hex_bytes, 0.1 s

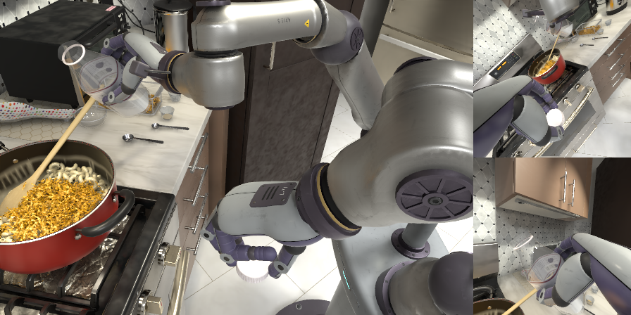R -215 301 570, -73 66 17, -26 -50 83, 58, tips 18 12 137, 26 86 138, 6 87 138, -15 85 134. L 41 362 249, 0 100 0, 90 0 -43, 34, tips 16 -24 137, 24 -73 138, 6 -75 138, -11 -28 72. Camera 579, 4 64 77, 100 -6 0

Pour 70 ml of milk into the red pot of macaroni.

7ED7BF8427BA77B778989800800800800800800800800800800800800800800800800800800D01800800800800800800800800800800800800
